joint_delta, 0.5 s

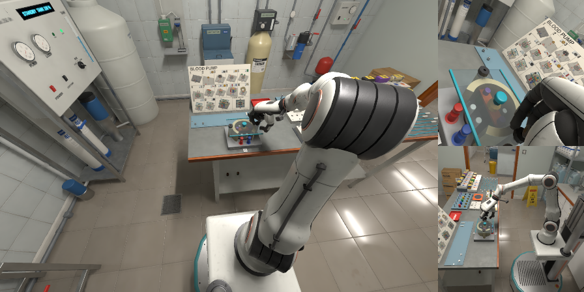R joints 30 13 108 34 59 -111, 594 -137 107, 6 4 -100, 81 58 7, 14, tips 25 42 154, 25 92 157, 9 62 105, -14 57 94, -30 55 85. Torso joints 459. Base. Camera 16 147 671, 63 -7 -77, -11 -99 0

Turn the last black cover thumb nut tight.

R493561416477515527499t500500500i499498499m500500500r500500500l501501500 B500500500
